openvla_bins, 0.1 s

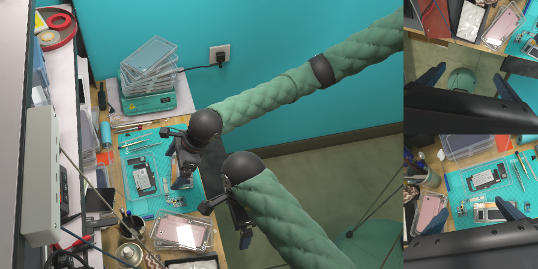R -86 102 1221, -46 61 65, -19 -78 60, 109. L 83 206 982, 0 63 78, -22 -76 61, 110. Camera 1136, 0 -62 -78

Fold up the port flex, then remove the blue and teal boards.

129 126 126 128 128 128 252 128 128 128 128 128 128 255
